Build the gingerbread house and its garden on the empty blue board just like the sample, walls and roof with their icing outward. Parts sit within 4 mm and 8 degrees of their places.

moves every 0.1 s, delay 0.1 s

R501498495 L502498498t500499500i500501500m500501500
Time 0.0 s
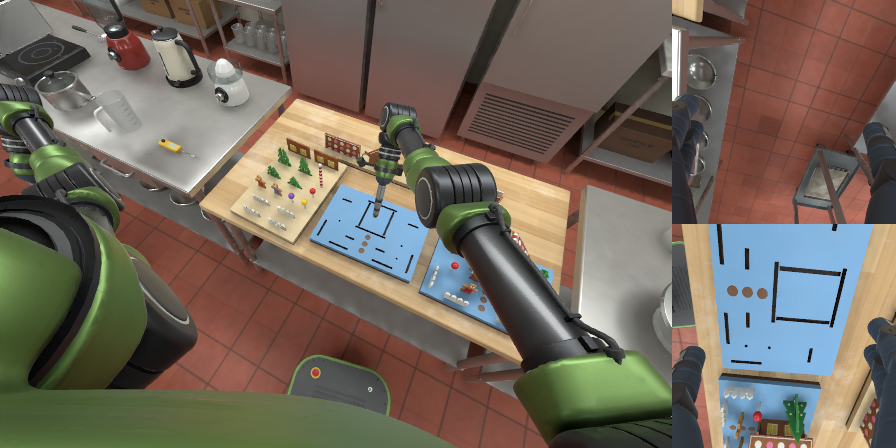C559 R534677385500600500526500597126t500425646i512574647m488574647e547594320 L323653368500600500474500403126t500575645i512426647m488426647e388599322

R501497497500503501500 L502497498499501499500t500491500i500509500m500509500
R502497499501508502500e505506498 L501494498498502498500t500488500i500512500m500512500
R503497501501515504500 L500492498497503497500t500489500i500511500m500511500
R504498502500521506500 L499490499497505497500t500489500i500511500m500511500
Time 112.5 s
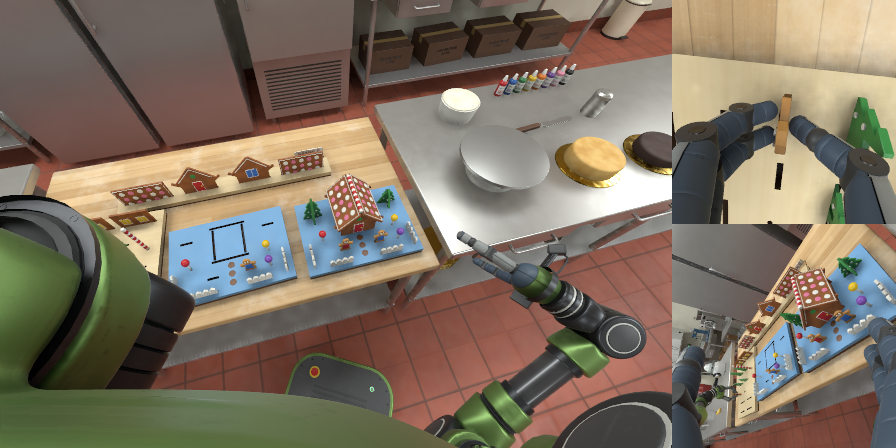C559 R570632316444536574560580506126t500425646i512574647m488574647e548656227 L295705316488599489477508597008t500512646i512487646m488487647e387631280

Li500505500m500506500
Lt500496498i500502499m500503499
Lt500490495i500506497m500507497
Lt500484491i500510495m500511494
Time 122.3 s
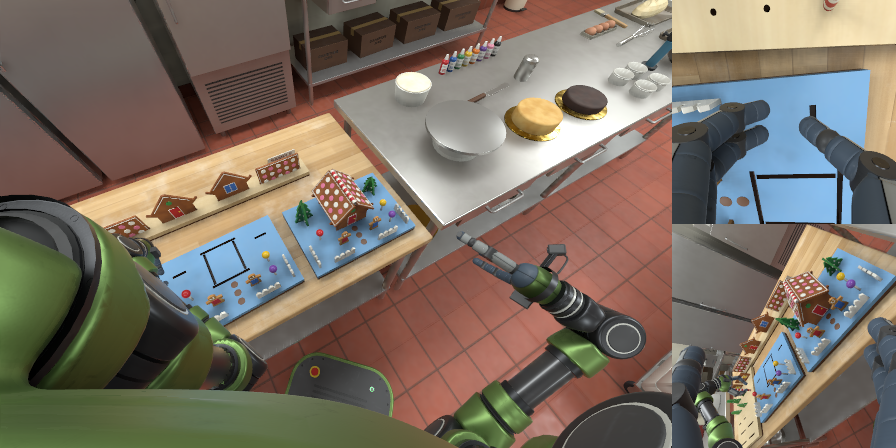C559 R571631316444536574560580507126t500425646i512574647m488574647e552656228 L374694324494599487466510593024t500521646i512480646m488480647e452657262

hold
hold
hold
hold
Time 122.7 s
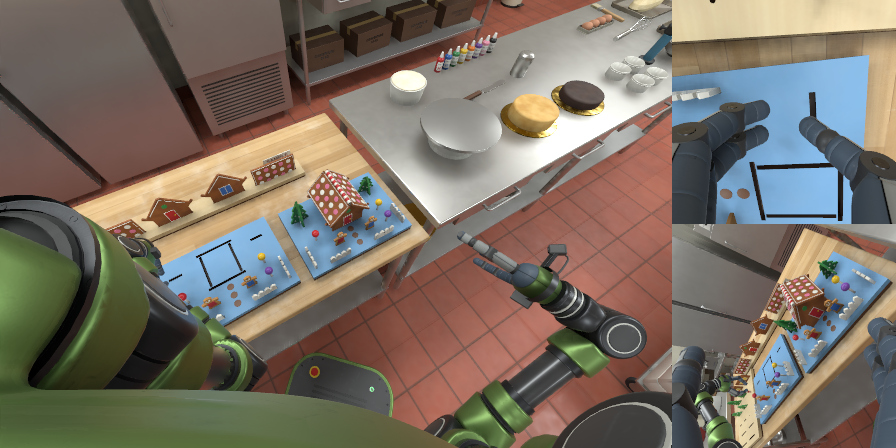C559 R569632316443536574559580506126t500425646i512574647m488574647e546656227 L372693323493599487466510593024t500521646i512480646m488480647e446656262

hold
hold
hold
hold
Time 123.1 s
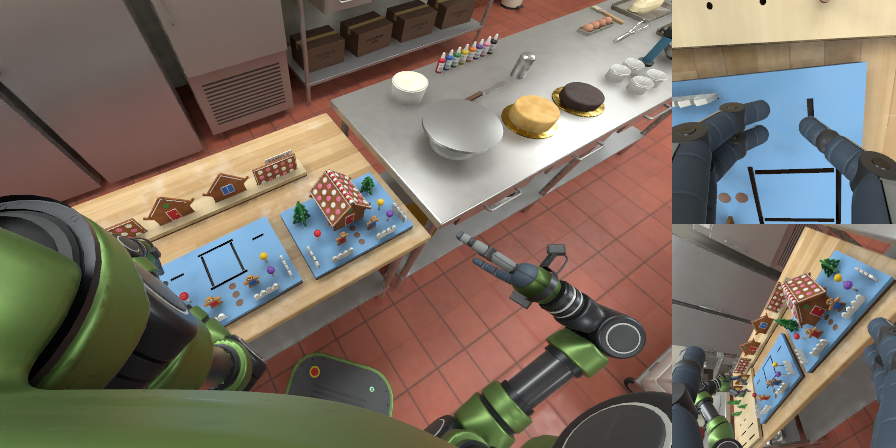C559 R570632316444536574560580506126t500425646i512574647m488574647e548656227 L373694323494599487466510593024t500521646i512480646m488480647e449656262

hold
hold
hold
L491492498
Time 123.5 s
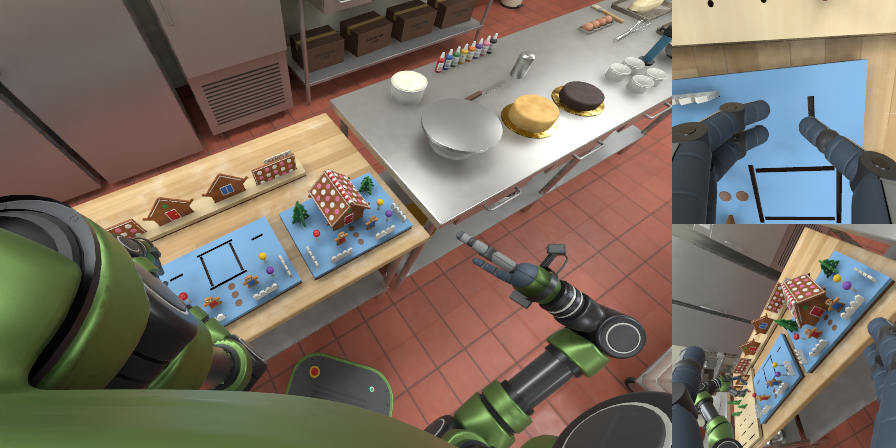C559 R570632316443536574560580506126t500425646i512574647m488574647e547656227 L372693323493599487466510593024t500521646i512480646m488480647e448656262

L482484497501499500500
L470473496502498500500
L460467495502497499500
L449462494503497499500
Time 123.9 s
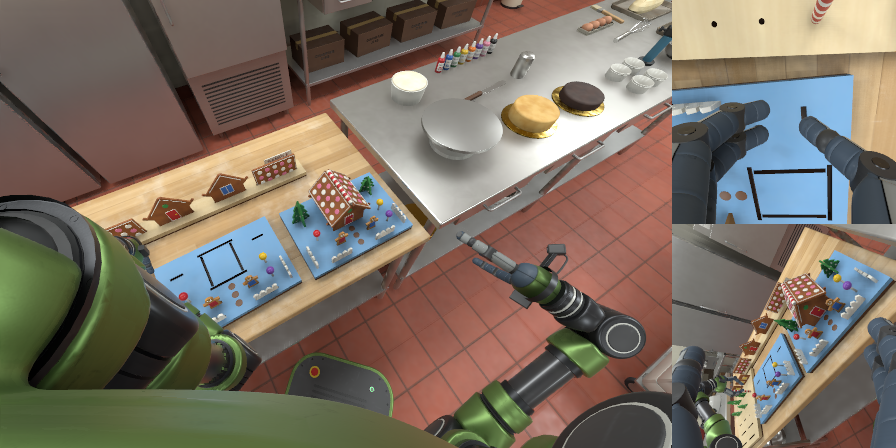C559 R570632316444536574560580507126t500425646i512574647m488574647e547656227 L366688323494599488465509593024t500521646i512480646m488480647e444656264

L440460491503497499500
L434466488503497498500
L431474484502497498500
L428486479501496497500
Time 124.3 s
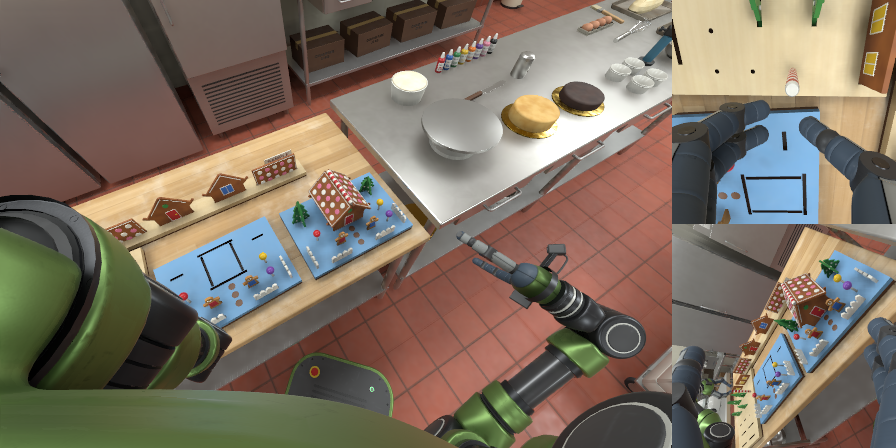C559 R570632316443536574560580507126t500425646i512574647m488574647e548656227 L347676320496600491461506592024t500521646i512480646m488480647e429654272

L426494476501496498500
L425502473501496497500
L425507472501496498500
L427511472501496498500
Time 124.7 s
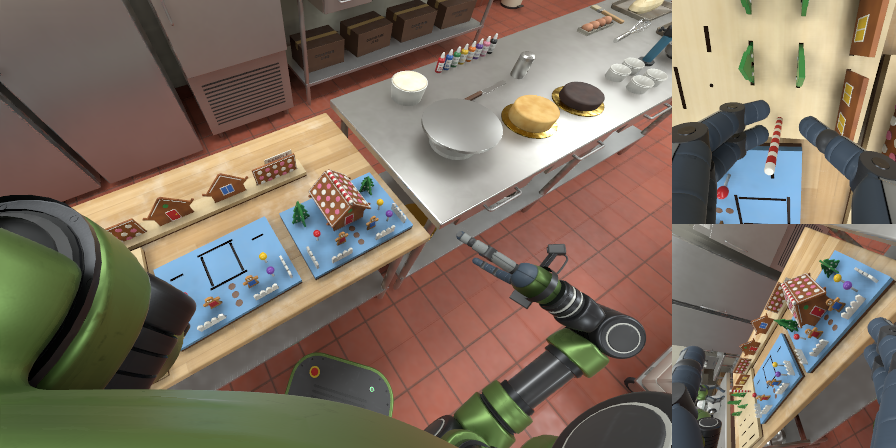C559 R570632316443536574560580507126t500425646i512574647m488574647e548656227 L322675313500600492458507590024t500521646i512480646m488480647e410647275

L431515472500497498500
L441519475500497498500
L453522479
L470523485500498500500
